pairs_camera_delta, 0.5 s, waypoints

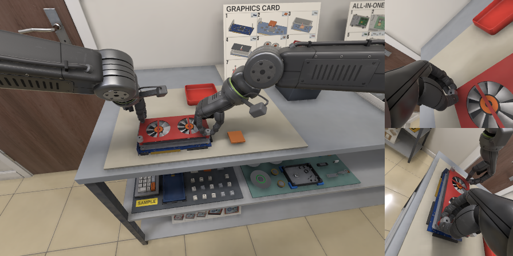R 43 7 448, 3 71 71, -99 -9 13, 7, tips 14 29 104, 20 48 105, 5 50 105, -8 33 48, -18 33 44. L -146 -31 485, 1 72 70, 25 67 -70, 7, tips 13 -29 104, 20 -49 106, 5 -50 105, -8 -34 48, -18 -35 43. Base. Camera 386, 0 -71 -71

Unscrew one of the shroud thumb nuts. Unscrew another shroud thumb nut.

R: position x=-1 y=-1 z=+1 rotation rx=-0.7 ry=-35.1 rz=-32.7 grip=-7 thumb thumb_x=+0 thumb_y=+1 thumb_z=-1 index index_x=+0 index_y=-1 index_z=+0 middle middle_x=+0 middle_y=-1 middle_z=-1 ring ring_x=-1 ring_y=+1 ring_z=-1 little little_x=+0 little_y=+1 little_z=-1 | L: position x=+0 y=+0 z=+0 rotation rx=+0.5 ry=-34.3 rz=-33.3 grip=-7 thumb thumb_x=+0 thumb_y=-2 thumb_z=+0 index index_x=+0 index_y=+1 index_z=+0 middle middle_x=+0 middle_y=+1 middle_z=+0 ring ring_x=+0 ring_y=+0 ring_z=+0 little little_x=+0 little_y=+0 little_z=-1 | base forward=+0 left=+0 turn_left=+0.0
